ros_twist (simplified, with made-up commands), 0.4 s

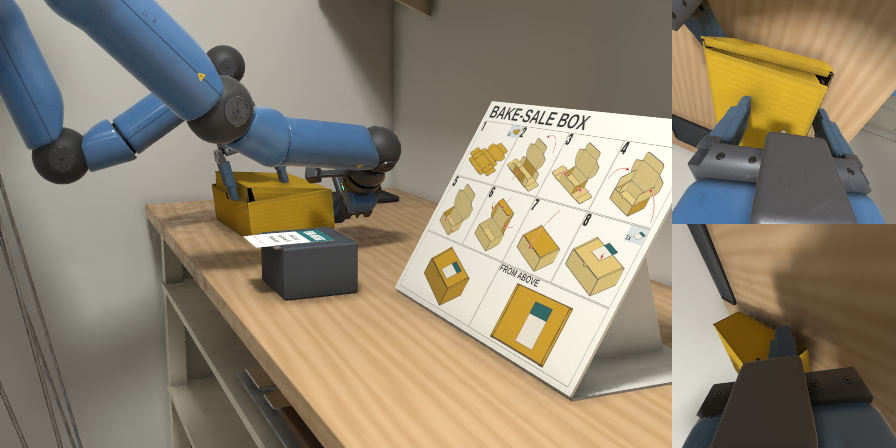R 663 48 893, 8 76 -64, -7 -64 -77, 0. L 529 108 957, 26 -4 -97, -96 11 -26, 90. Base. Camera -134 -1301 1196, 50 84 -20, 86 -51 -1

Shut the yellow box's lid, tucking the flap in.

right_twist: {linear: {x: -0.001, y: 0.000, z: 0.000}, angular: {x: 0.00, y: 0.00, z: 0.00}}
right_gripper: {position: 0.000}
left_twist: {linear: {x: -0.006, y: 0.001, z: -0.045}, angular: {x: 0.00, y: 0.00, z: 0.00}}
left_gripper: {position: 0.094}
cmd_vel: {linear: {x: 0.000, y: 0.000}, angular: {z: 0.000}}
